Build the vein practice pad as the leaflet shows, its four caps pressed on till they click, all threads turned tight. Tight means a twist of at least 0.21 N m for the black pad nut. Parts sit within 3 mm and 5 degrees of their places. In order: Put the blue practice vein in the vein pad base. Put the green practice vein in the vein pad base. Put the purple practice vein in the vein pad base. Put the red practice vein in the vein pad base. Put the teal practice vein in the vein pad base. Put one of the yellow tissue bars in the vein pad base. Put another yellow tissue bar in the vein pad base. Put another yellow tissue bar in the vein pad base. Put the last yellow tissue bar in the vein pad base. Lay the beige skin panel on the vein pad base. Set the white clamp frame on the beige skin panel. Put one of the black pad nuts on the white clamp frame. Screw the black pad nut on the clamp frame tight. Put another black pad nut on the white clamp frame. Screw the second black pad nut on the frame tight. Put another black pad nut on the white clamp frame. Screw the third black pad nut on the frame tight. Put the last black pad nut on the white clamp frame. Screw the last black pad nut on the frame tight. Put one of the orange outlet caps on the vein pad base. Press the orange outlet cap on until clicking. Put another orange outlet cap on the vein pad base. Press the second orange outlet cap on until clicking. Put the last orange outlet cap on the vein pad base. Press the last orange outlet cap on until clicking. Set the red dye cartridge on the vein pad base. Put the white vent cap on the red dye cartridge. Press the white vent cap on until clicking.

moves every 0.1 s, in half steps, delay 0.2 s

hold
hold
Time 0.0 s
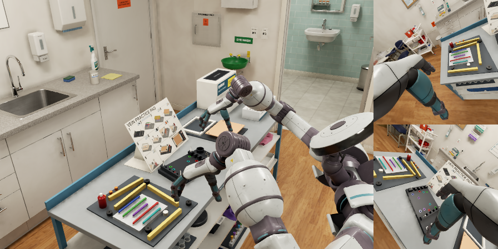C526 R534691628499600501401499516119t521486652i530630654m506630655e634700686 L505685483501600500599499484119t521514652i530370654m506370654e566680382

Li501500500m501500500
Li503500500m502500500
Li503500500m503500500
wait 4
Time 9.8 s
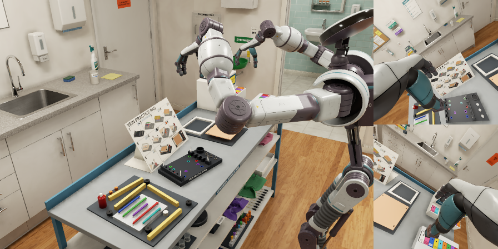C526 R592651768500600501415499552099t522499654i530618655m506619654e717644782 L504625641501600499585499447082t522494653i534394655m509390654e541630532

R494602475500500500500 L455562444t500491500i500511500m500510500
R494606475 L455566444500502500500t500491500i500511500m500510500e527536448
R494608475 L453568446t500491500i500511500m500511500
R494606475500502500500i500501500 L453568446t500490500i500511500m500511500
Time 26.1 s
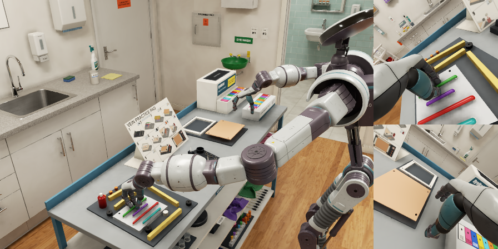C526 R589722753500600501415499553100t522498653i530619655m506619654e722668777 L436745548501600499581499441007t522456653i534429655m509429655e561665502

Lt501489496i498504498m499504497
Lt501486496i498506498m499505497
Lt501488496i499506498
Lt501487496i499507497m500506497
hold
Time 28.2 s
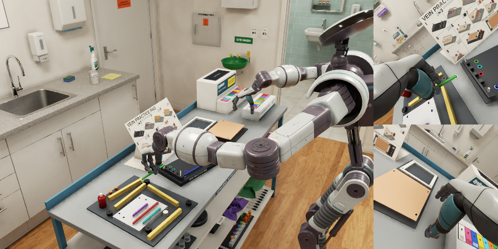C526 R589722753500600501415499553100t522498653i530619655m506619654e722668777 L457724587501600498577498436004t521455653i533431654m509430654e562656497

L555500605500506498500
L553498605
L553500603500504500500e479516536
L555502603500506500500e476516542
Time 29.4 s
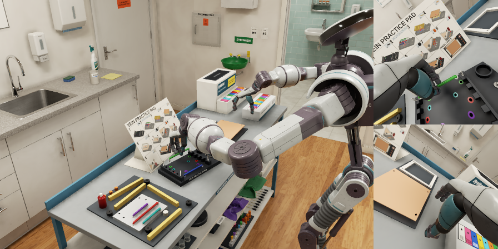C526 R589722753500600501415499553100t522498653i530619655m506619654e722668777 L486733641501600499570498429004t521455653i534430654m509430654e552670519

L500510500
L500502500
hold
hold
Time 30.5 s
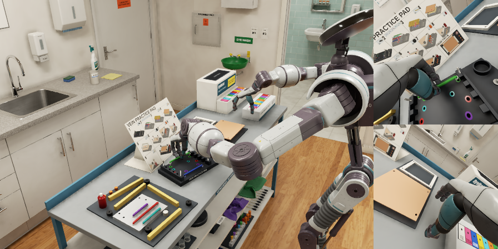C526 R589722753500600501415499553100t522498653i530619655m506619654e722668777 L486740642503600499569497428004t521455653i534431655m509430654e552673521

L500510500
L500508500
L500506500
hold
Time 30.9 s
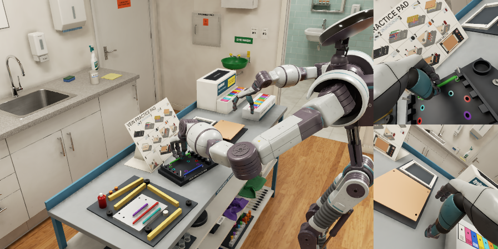C526 R589722753500600501415499553100t522498653i530619655m506619654e722668777 L486742642506600498570494428004t521455653i534431655m509430654e552674522

hold
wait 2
L500504500
L500508500
L500512500
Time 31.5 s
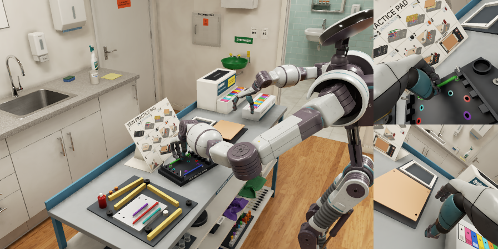C526 R589722753500600501415499553100t522498653i530619655m506619654e722668777 L486743642506600498570494429004t521455653i534431655m509430654e552674522

L500510500t501490497i499505498m499504498
Lt500497499i500502499m500501499
Lt500501500i500499500m500499500
hold
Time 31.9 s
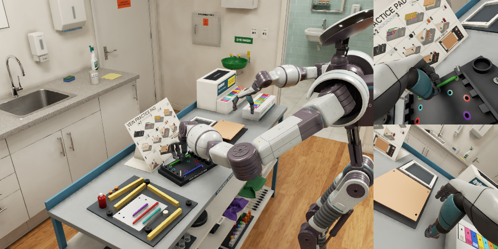C526 R589722753500600501415499553100t522498653i530619655m506619654e722668777 L486745642506600498570494429004t521455653i534431655m509430654e552675522

Li500499500m500499500
Lt500501500i500499500m500499500
Lt500503500i500496500m500497500
hold
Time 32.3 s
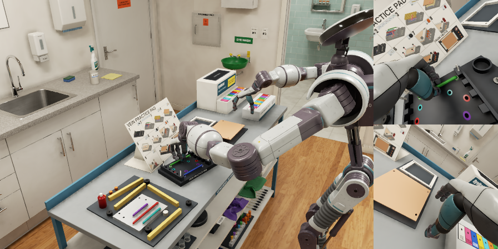C526 R589722753500600501415499553100t522498653i530619655m506619654e722668777 L486745642506600498570494429007t521457653i534429655m509429654e552675523

hold
Lt500499500
L500498500t500499500
L500484498i500501500
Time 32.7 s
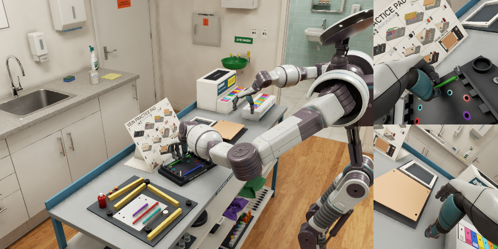C526 R589722753500600501415499553100t522498653i530619655m506619654e722668777 L486745642506600498570494429013t521459653i534426655m509426654e552675523

L500466496t500501500i500498500m500499500
L497446488t500502500m500498500e497472486
L490436475500498500500e500466478
L478438450500496502500e507462462
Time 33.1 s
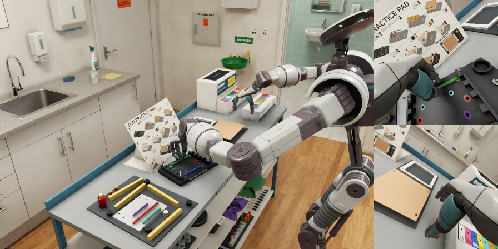C526 R589722753500600501415499553100t522498653i530619655m506619654e722668777 L486740642506600498570494429013t521459653i534425655m509425654e552674522

L468452425500494502500e514464451
L458472406
L455484400500496500500
L453494395500496500500
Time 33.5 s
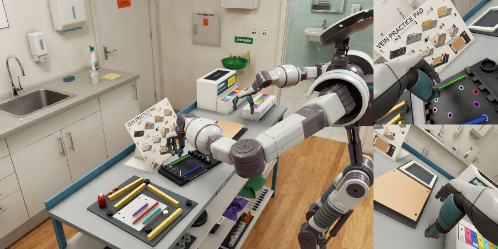C526 R589722753500600501415499553100t522498653i530619655m506619654e722668777 L482729631505600498572495431016t521460653i534424655m509424654e553667515

L455498398500494502500
L455500398
L457502398500496502500
L455502396500496502500e523474462
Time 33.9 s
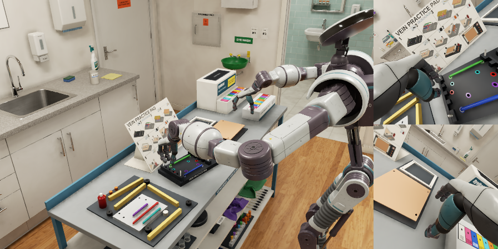C526 R589722753500600501415499553100t522498653i530619655m506619654e722668777 L472728610504600498574496433016t521460653i534424655m509424654e558662504

L455500396500494502500e521472466
L453498397
L457502398500496500500
L455502398500494502500
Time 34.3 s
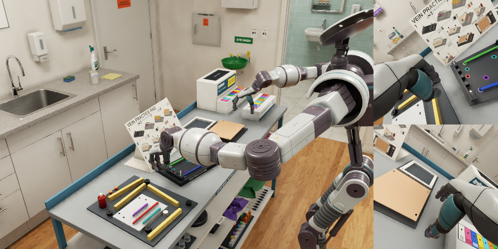C526 R589722753500600501415499553100t522498653i530619655m506619654e722668777 L463728589503600499576497435016t521460653i534424655m509424654e563657497

L455500398500494502500
L455500398500496502500
L455504398500496502500
L457510400500494502500
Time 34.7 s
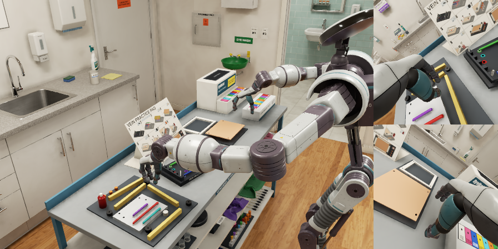C526 R589722753500600501415499553100t522498653i530619655m506619654e722668777 L454728569502600499578498437016t521460653i534424655m509424654e566655492

L458518404
L467534421498496502500
L473542441500496502500e495510508
L487548469500496502500
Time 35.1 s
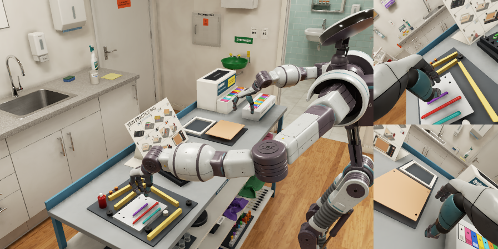C526 R589722753500600501415499553100t522498653i530619655m506619654e722668777 L445730549502600500580499440016t521460653i534424655m509424654e567655491

L493540487
L500526500
hold
hold
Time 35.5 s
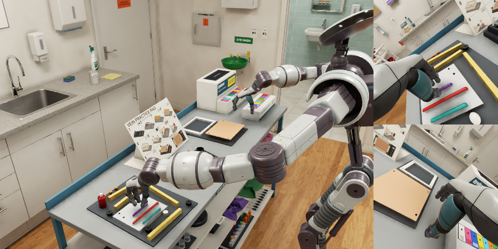C526 R589722753500600501415499553100t522498653i530619655m506619654e722668777 L443739543501600500581499441016t521460653i534424655m509424654e566658493

L500500500
hold
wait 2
L500508500
L498516498
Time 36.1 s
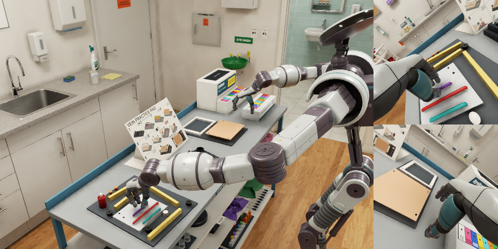C526 R589722753500600501415499553100t522498653i530619655m506619654e722668777 L443740543501600500581499441016t521460653i534424655m509424654e566658493

L498520498498500500500
L498518500
L500516502
L500516500
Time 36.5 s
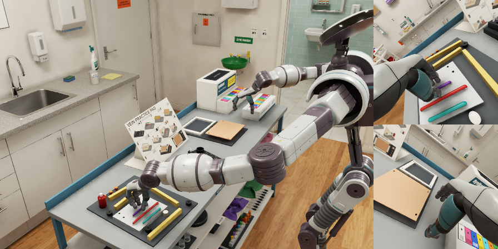C526 R589722753500600501415499553100t522498653i530619655m506619654e722668777 L443742543501600499581499441016t521460653i534424655m509424654e566659494

hold
L500504498
hold
Lt500496500i500505499m500503500
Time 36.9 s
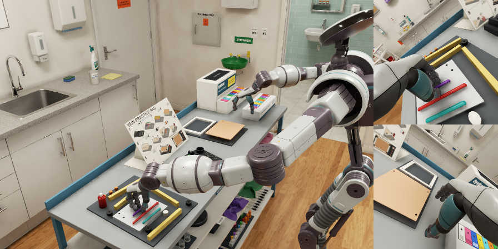C526 R589722753500600501415499553100t522498653i530619655m506619654e722668777 L442745543501600499581499441016t521460653i534424655m509424654e566661495

Lt500494500i500507499m500505500
Li500506500m500505500
Lt500495500i500504500m500505500
Lt501500500i500499500m500505500
Lt501497499i499502499m500501499
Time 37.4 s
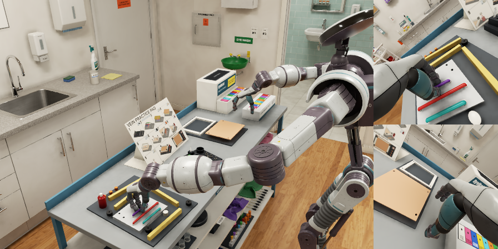C526 R589722753500600501415499553100t522498653i530619655m506619654e722668777 L443745543501600499581499441007t521456654i534429655m509428654e566661494

Lt501492497i499504499m499502498
Lt501486495i499507498m499504497
Lt501486496
Lm500506498
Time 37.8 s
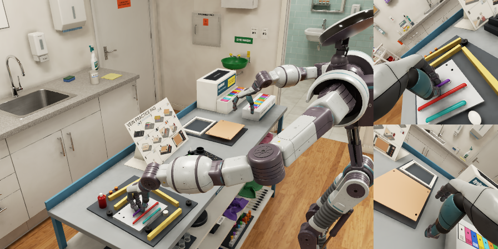C526 R589722753500600501415499553100t522498653i530619655m506619654e722668777 L443745543501600499581499441005t521456653i534430655m509430654e566661495

hold
Lt501488496
hold
L500498500
L500484500
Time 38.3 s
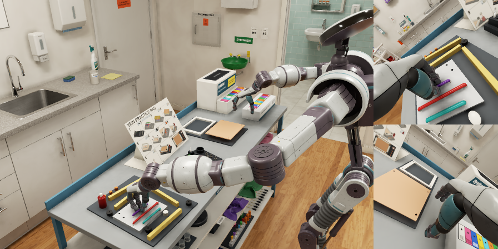C526 R589722753500600501415499553100t522498653i530619655m506619654e722668777 L443745543501600499581499441004t521454653i534430655m509430654e566661494

L502466502
L504442504
L511428511500502500500
L532422527500504500500
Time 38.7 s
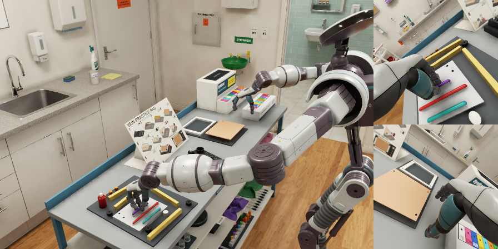C526 R589722753500600501415499553100t522498653i530619655m506619654e722668777 L443743543501600499581499441004t521454653i534430655m509430655e566659494

L554428543500506500500
L573448561
L584468570502504498500
L590488576502506498500
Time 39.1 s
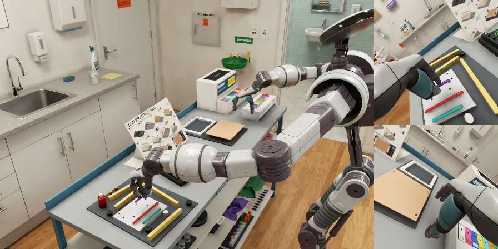C526 R589722753500600501415499553100t522498653i530619655m506619654e722668777 L448728548500600498580499440004t521454653i534430655m509430655e570652488

L590496576500506498500
L590502576500506498500
L592502576
L590500578502504498500
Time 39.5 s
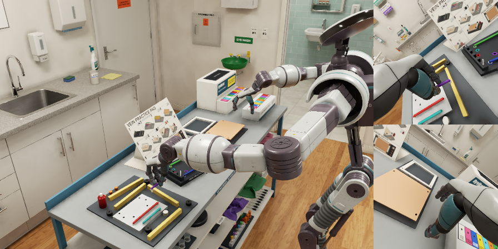C526 R589722753500600501415499553100t522498653i530619655m506619654e722668777 L466723562500600498578499437004t521454653i534430655m509430655e576646481

L587500582502506498500
L581502585500506498500
L572502591500506498500e485512515
L561500600e474524526
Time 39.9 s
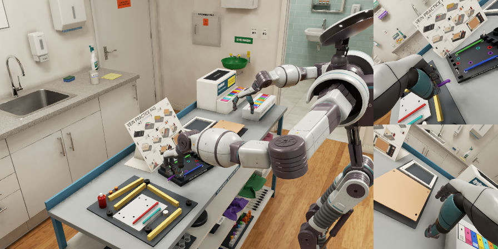C526 R589722753500600501415499553100t522498653i530619655m506619654e722668777 L482723576500600498576499435004t521454653i534430655m509430655e578644479

L549498607502506498500e465534535
L538504612500506498500e456548548
L526504615500506498500e449554560
L518514614
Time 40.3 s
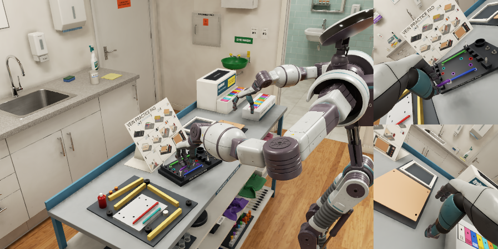C526 R589722753500600501415499553100t522498653i530619655m506619654e722668777 L497724597501600499574498432004t521454653i534430655m509430655e574648483

L515534604500504500500
L509552581500506500500
L506564551
L504562524
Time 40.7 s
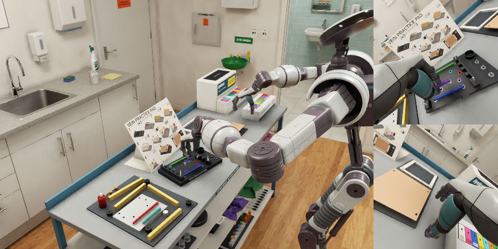C526 R589722753500600501415500553100t522498653i530619655m506619654e722668777 L501727619502600498571498430004t521454653i534430655m509430655e564660496

L501548506502502502500
L502526500
L500512498
L500502500
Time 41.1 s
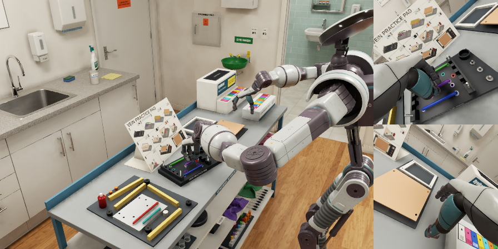C526 R589722753500600501415499553100t522498653i530619655m506619654e722668777 L502738627502600498570498428004t521454653i534430655m509430655e561667503

hold
hold
hold
hold
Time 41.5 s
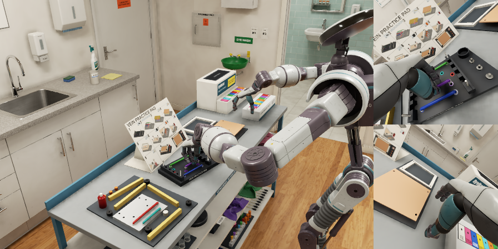C526 R589722753500600501415499553100t522498653i530619655m506619654e722668777 L502740626501600499569498428004t521454653i534430655m509430655e562668502

hold
L500502498502498504500
L500504496501496506500
L502508496
L502510498502498502500
L500510500
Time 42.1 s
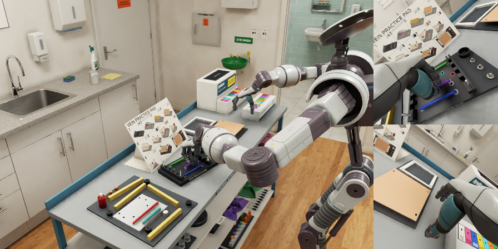C526 R589722753500600501415499553100t522498653i530619655m506619654e722668777 L502740626499600499570500429004t521454653i534430655m509430655e562668502

L500510500
hold
Lt501489497i498507498m499506497
L500500500
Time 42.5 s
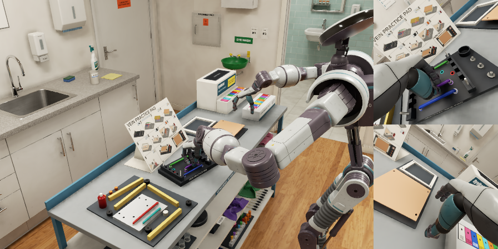C526 R589722753500600501415499553100t522498653i530619655m506619654e722668777 L502742626498600500571501430004t521454653i534430655m509430655e563668501

hold
hold
L500504500
L500508500
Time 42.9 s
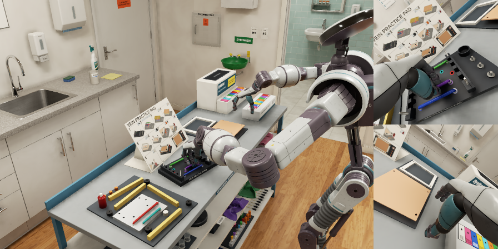C526 R589722753500600501415499553100t522498653i530619655m506619654e722668777 L502743626498600500571501430004t521455653i533431655m509430654e563669501

L500510500
L500510500t501491497i499505498m500504498
Lt500497499i500502499m500501499
Lt500501500i500499500m500499500
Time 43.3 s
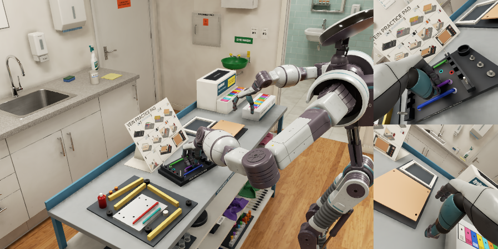C526 R589722753500600501415499553100t522498653i530619655m506619654e722668777 L502744626498600500571501430004t521455653i533431655m509430654e563669501

hold
Li500499500m500499500
Lt500501500i500499500m500499500
Lt500503500i500497500m500497500
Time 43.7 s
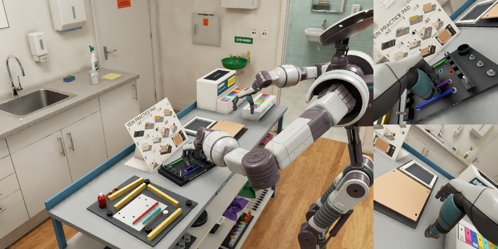C526 R589722753500600501415499553100t522498653i530619655m506619654e722668777 L502745626498600500571502430007t521457654i533430655m509429654e563669502

Lt500504500i500497500
hold
hold
L500498500
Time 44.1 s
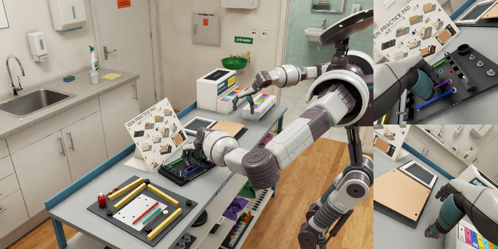C526 R589722753500600501415499553100t522498653i530619655m506619654e722668777 L502745626498600500571501430012t521459653i533427655m509426654e563669502

L500484498m500501500
L500464496t501503500i500498500m500499500e497478494
L499442494t501503500i500497500m500498500
L493428487500498500500t501500500
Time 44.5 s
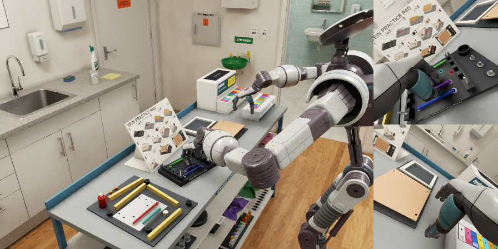C526 R589722753500600501415499553100t522498653i530619655m506619654e722668777 L502743626498600500571501430013t521460653i533426655m509426654e563669501

L479426466500496498500t500499500i500499500
L465430443500496498500
L453448422500496498500
L446468411500496500500
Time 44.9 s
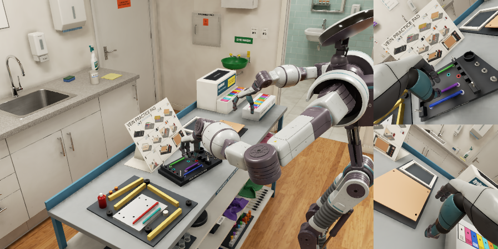C526 R589722753500600501415499553100t522498653i530619655m506619654e722668777 L500729621498600500572501431017t521461653i533424655m509424654e563662498

L442488405498496500500
L442496403498496498500
L440500402500494498500
L440500402
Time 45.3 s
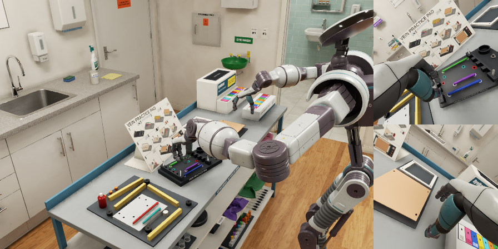C526 R589722753500600501415499553100t522498653i530619655m506619654e722668777 L489723603499600499574501433017t521461653i533424655m509424654e568654490

L440500402500496500500
L442500403498496500500
L442500403498494500500
L442500403
